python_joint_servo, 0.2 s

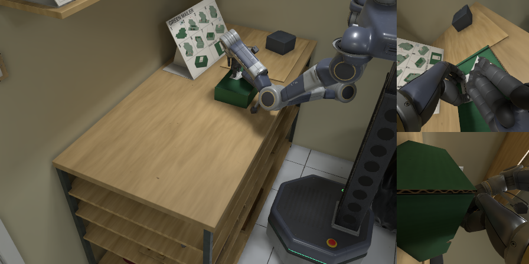R joints 96 -30 -133 66 59 82 -140, 481 -38 931, 35 -91 -22, 81 17 56, 0, tips 16 39 124, 23 54 126, 3 53 126, -12 46 120, -28 51 109. L joints -5 51 -23 64 49 -88 -51, 543 -46 905, 2 0 -100, -11 99 0, 37, tips 15 -21 124, 21 -73 125, 3 -73 125, -12 -74 122, -28 -75 109. Torso joints 566. Base. Camera 68 1361 1762, 33 -70 -64, -90 -43 0
right.servo_j([1.679, -0.524, -2.325, 1.150, 1.028, 1.426, -2.441])
right.gripper.move(0.000)
right.move_thumb(0.016, 0.039, 0.124)
right.move_index(0.023, 0.054, 0.126)
right.move_middle(0.003, 0.053, 0.126)
right.move_ring(-0.012, 0.046, 0.120)
right.move_little(-0.028, 0.051, 0.109)
left.servo_j([-0.086, 0.892, -0.407, 1.121, 0.852, -1.540, -0.890])
left.gripper.move(0.037)
left.move_thumb(0.015, -0.021, 0.124)
left.move_index(0.021, -0.073, 0.125)
left.move_middle(0.003, -0.073, 0.125)
left.move_ring(-0.012, -0.074, 0.122)
left.move_little(-0.028, -0.075, 0.109)
torso.move(0.566)
base.move(0.000, 0.000, 0.000)

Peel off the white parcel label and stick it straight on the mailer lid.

right.servo_j([1.699, -0.517, -2.360, 1.149, 1.047, 1.435, -2.449])
right.gripper.move(0.015)
right.move_thumb(0.014, 0.029, 0.124)
right.move_index(0.023, 0.063, 0.125)
right.move_middle(0.003, 0.063, 0.126)
right.move_ring(-0.012, 0.057, 0.121)
right.move_little(-0.028, 0.061, 0.109)
left.servo_j([-0.085, 0.884, -0.406, 1.111, 0.853, -1.531, -0.902])
left.gripper.move(0.039)
left.move_thumb(0.013, -0.020, 0.125)
left.move_middle(0.003, -0.075, 0.126)
